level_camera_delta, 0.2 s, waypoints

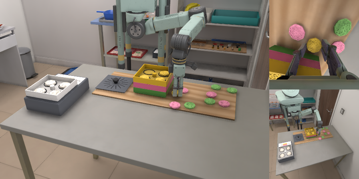R 196 609 1075, 0 100 0, -7 0 -100, 48. Base. Camera 656, -1 49 87, 100 2 0

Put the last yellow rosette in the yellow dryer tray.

R498457501500493500498 B500500500
